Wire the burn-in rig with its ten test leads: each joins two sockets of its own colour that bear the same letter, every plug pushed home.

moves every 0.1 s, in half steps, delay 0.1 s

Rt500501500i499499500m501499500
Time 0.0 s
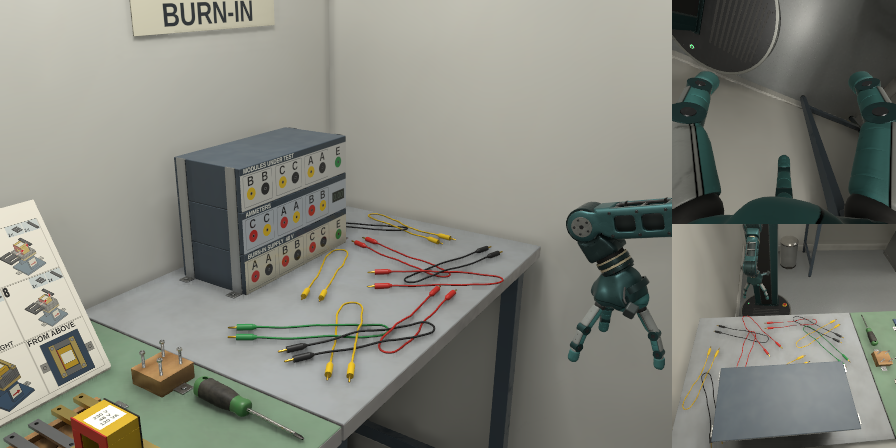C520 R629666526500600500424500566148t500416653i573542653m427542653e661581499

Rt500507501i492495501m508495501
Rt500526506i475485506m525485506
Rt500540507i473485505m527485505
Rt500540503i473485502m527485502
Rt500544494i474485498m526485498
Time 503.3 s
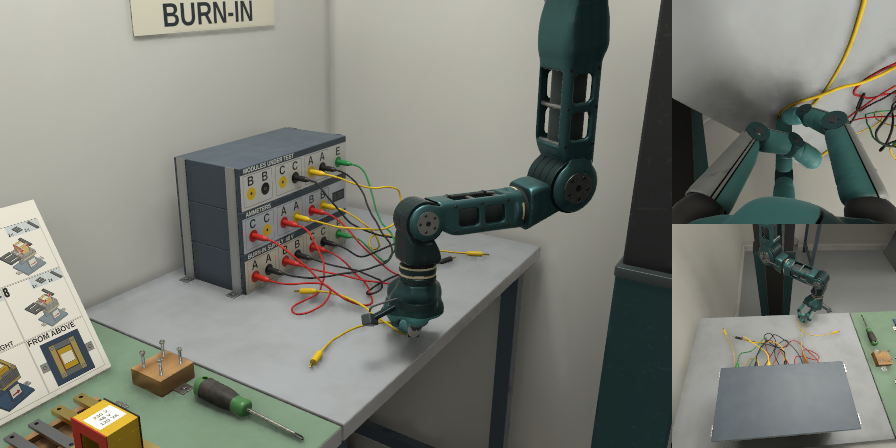C520 R533650515500584555499445584011t500530606i506503647m495503646e595583520

R485500456500522500500
R484500459500522500500
R480500461498520501500
R480500461498518501500
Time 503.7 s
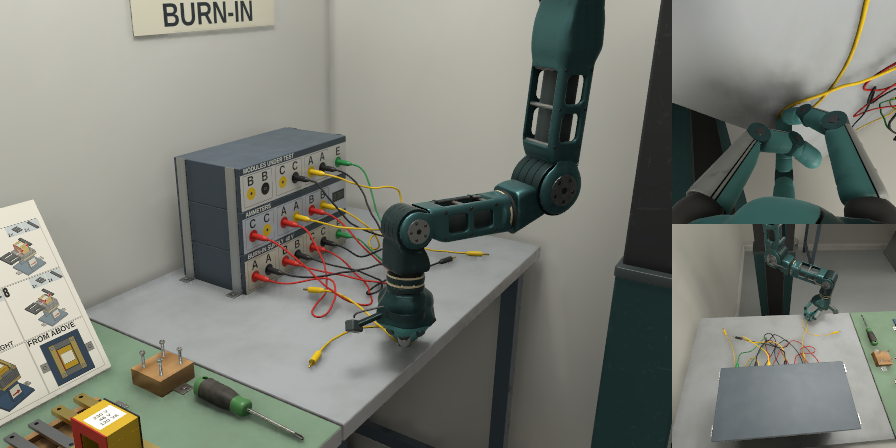C520 R530650506509584554513445583011t500529606i506503647m495503646e587584517

R481500462500516500500
R481500462500514500500
R479500463498514501500
R477500462498514501500
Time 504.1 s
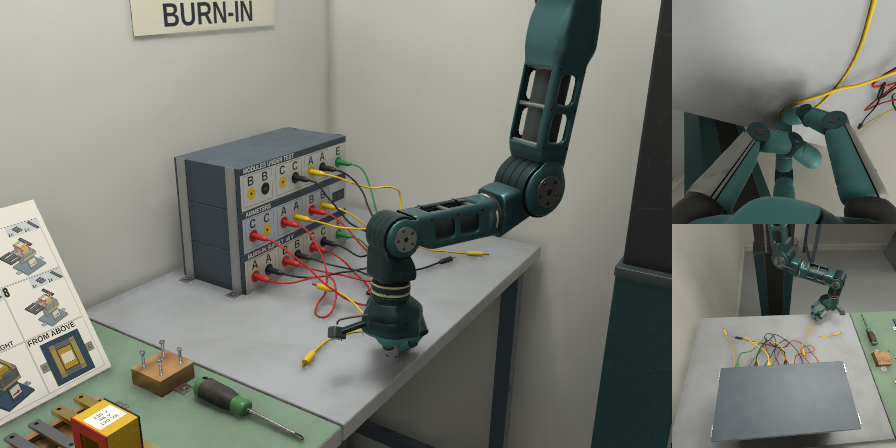C520 R526650497515584553523445580011t500530606i506503647m495503646e579583513

R478500464499512498500
R479500468500508500500
R487500479500504500500
hold
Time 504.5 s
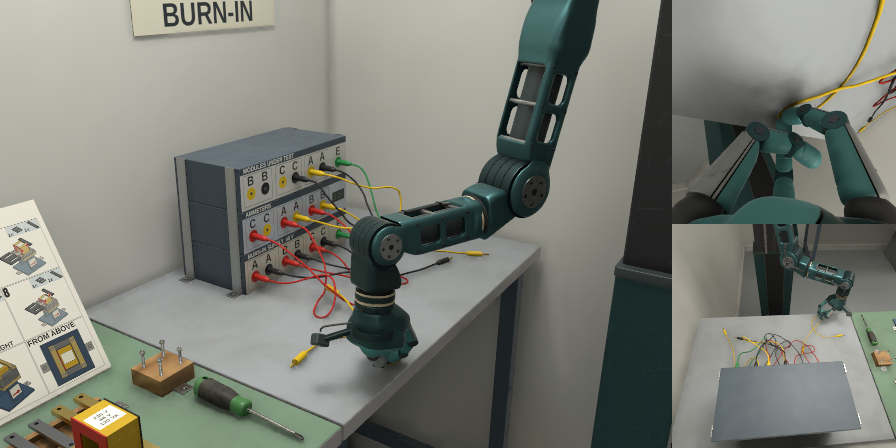C520 R521650490519584551529445578011t500529606i506503647m495503646e572581508

R500500500
hold
hold
hold
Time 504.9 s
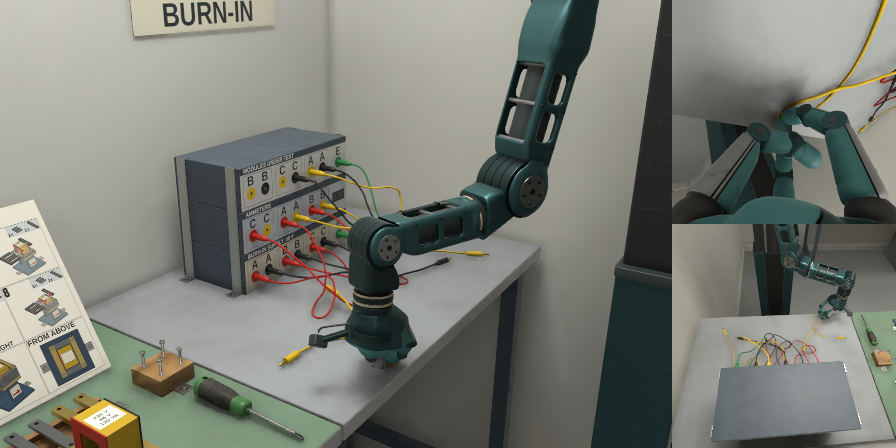C520 R521650490520584551529445578011t500530606i506503647m495503646e571581507

hold
hold
hold
hold
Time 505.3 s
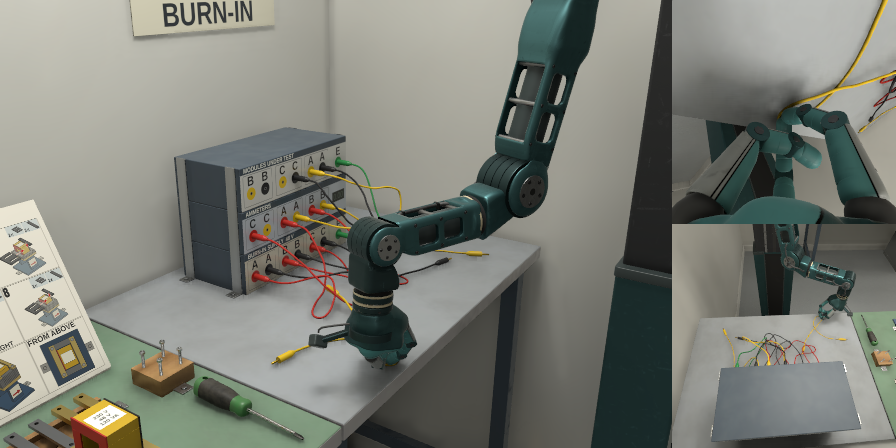C520 R521650490520584551529445578011t500530606i506503647m495503646e571581507

hold
hold
hold
hold
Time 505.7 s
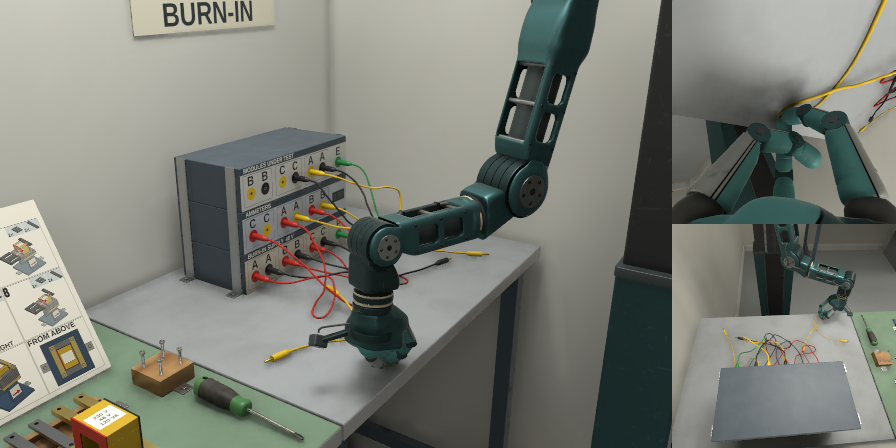C520 R521650490520584551529445578011t500529606i506503647m495503646e571581507

hold
hold
R498500496
R491500482496498502500
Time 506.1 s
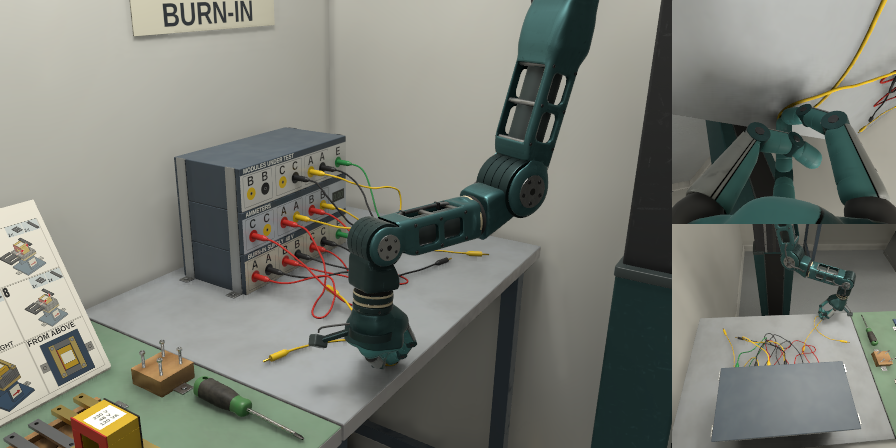C520 R521650490520584551529445578011t500530606i506503647m495503646e571581507

R482498469495494503500
R478498462495492503500
R478500460494492501500
R478500460494492501500
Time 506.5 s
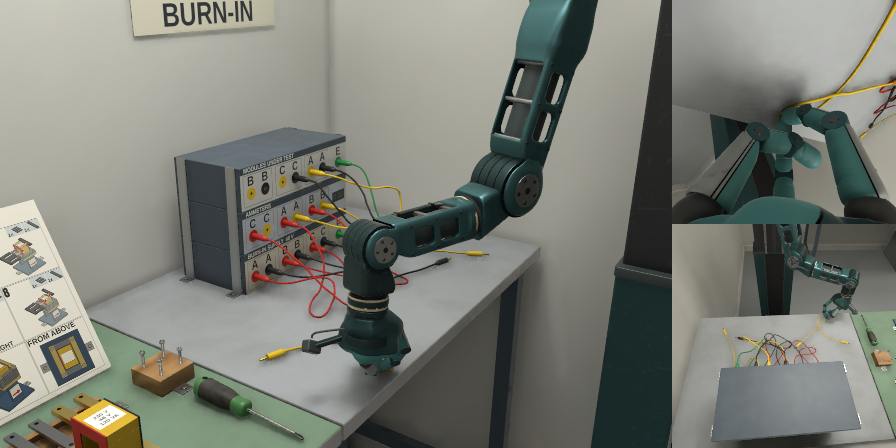C520 R517650483516586549527449582011t500529606i506503647m495503646e568580505

R477500462495490503500
R477500462495490503500
R477500462494490501500
R476500461494490501500
